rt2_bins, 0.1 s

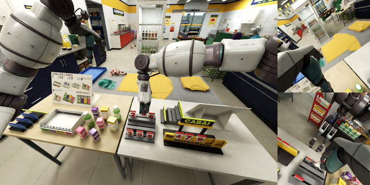R 573 66 241, 7 2 -100, -99 -8 -8, 3, tips 22 45 153, 30 68 154, 6 68 155. L 700 381 479, 0 -1 -100, -100 0 0, 119, tips 22 14 152, 30 -130 154, 6 -130 154. Base. Camera 199 19 641, 78 17 -60, 22 -98 0

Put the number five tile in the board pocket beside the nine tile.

0 127 107 128 127 126 128 255 128 128 128 128 128 128 128 128 128 128 128 128 128 128 128 0 128 128 128 128 128 128 128 128 128 128 128 128
